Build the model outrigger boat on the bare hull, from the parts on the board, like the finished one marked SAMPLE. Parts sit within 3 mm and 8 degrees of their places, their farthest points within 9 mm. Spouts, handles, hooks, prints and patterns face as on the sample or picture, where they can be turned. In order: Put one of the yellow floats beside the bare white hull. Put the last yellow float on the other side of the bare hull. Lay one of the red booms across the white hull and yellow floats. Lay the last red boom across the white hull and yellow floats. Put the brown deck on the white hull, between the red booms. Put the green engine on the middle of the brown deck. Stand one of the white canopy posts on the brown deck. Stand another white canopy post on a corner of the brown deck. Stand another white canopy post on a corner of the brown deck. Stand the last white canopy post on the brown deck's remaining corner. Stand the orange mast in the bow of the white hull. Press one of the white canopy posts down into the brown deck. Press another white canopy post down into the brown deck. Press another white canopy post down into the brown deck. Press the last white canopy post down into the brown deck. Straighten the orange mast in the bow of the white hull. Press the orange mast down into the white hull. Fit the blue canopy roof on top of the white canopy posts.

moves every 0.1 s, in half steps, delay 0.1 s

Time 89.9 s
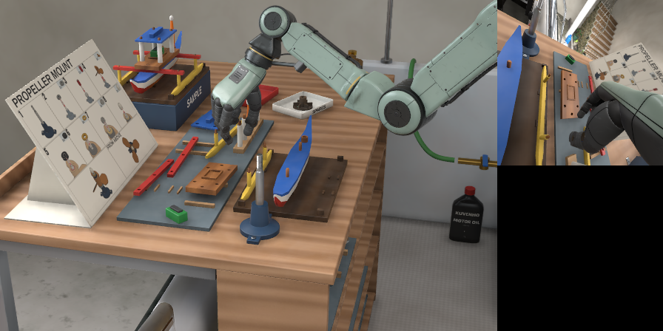C525 R490680677499598520420511441019t519529648i520583650m508553590r487548579e578651642

R494486532508470519500
R494484534508472521500
R494484532508472521500
R494482532510472523500
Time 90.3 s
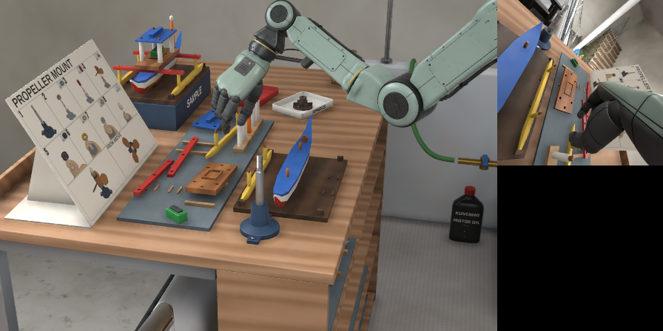C525 R488676685477595523437504423019t519529648i520583650m508553590r487548579e578649647

R494482532510472523500
R494484534508472523500
R492490534508474521500
R489516530508478519500
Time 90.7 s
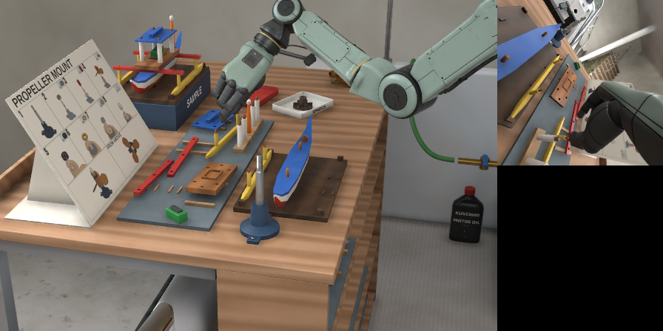C525 R485672693456587522455500411019t519529648i520583650m508553590r487548579e580646652

R486542525507482515500
R491550516503490508500
R493540505
R496524501
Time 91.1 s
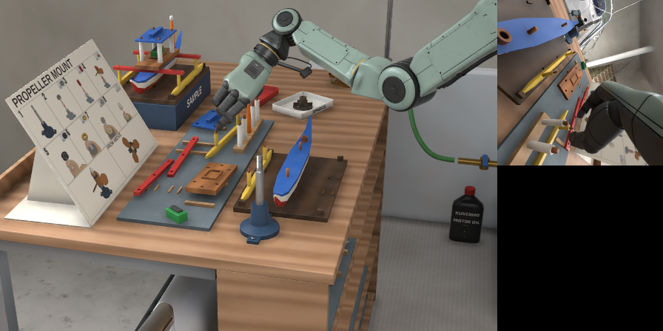C525 R483680697446582520465500406019t519529648i520583650m508553590r487548579e580644656

R498512498
R500504500
hold
hold
hold
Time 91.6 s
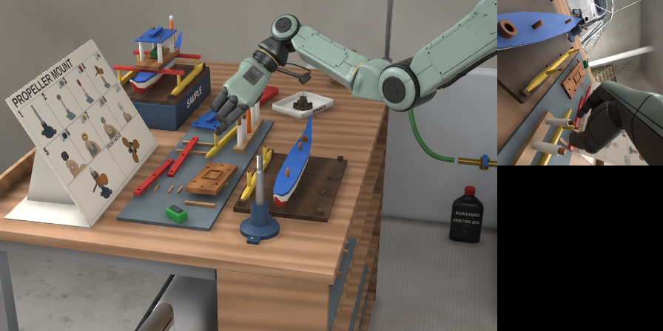C525 R482683697447582520465500406019t519529648i520583650m508553590r487548579e580644656

hold
R492510499t501503500i500497500
R486522501t500504500i500495500
R482528503
R483528505t500500501i500498500
